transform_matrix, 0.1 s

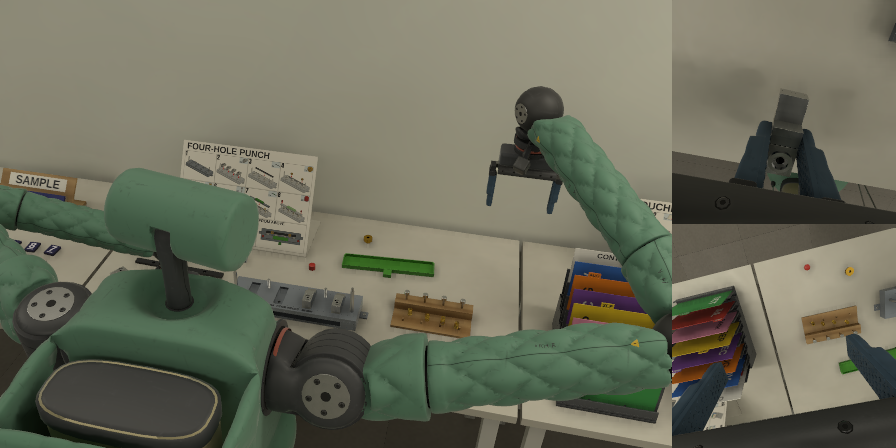R 556 -525 513, 0 0 -100, 0 100 0, 110. L 531 259 70, 0 1 -100, -2 -100 -1, 24. Base. Camera -670 -395 1296, 79 16 -59, 21 -98 2
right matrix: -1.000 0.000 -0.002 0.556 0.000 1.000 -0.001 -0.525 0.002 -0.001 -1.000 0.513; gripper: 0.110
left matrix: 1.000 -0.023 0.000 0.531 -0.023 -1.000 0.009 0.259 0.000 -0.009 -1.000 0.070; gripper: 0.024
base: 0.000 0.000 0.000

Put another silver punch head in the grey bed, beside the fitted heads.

right matrix: -1.000 0.000 -0.002 0.556 0.000 1.000 -0.001 -0.526 0.002 -0.001 -1.000 0.511
left matrix: 1.000 -0.023 0.000 0.543 -0.023 -1.000 0.005 0.196 0.000 -0.005 -1.000 0.072; gripper: 0.000
